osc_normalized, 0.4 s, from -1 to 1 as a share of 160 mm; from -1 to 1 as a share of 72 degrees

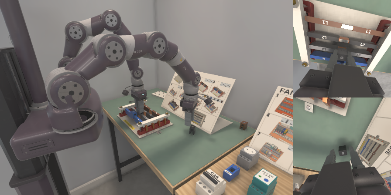R 563 -83 929, 0 0 -100, 79 62 0, 46. L 372 138 943, 0 0 -100, 17 -99 0, 29. Base. Camera 116 -666 1361, 33 87 -38, 93 -38 -6

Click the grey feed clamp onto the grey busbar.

[-0.003, 0.000, 0.002, 0.000, 0.000, 0.000, 0.02, -0.003, 0.002, -0.107, 0.000, 0.000, 0.000, 1.00, 0.000, 0.000, 0.000]
